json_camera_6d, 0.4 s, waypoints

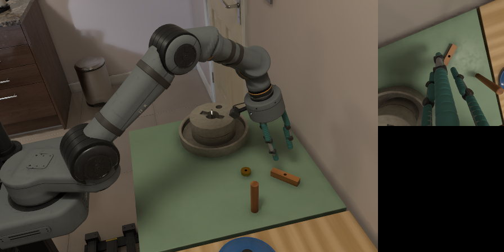R 267 66 1055, 36 76 54, 50 33 -80, 52. Camera 1593, -11 -79 -60
{"arm": {"position": [0.267, 0.066, 1.055], "rotation": [0.785, -0.563, 0.258, 0.502, 0.333, -0.798], "gripper": 0.052}}

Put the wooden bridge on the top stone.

{"arm": {"position": [0.289, 0.110, 1.055], "rotation": [0.903, -0.355, 0.241, 0.400, 0.496, -0.770], "gripper": 0.052}}
